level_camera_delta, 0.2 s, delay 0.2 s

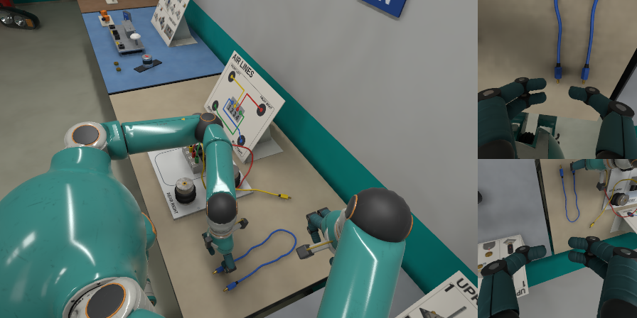R 198 527 302, 4 94 34, -38 -30 88, 30, tips 0 -24 130, 12 23 131, -12 23 131. L -5 818 432, 0 100 0, 54 0 -84, 30, tips 0 24 130, 12 -23 130, -12 -23 130. Base. Camera 1668, 4 70 71, 100 -6 0

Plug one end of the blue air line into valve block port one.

R500500500500500500499t500500500i500500500m500500500 L499511498499500500499i500499500m500500500 B500500500
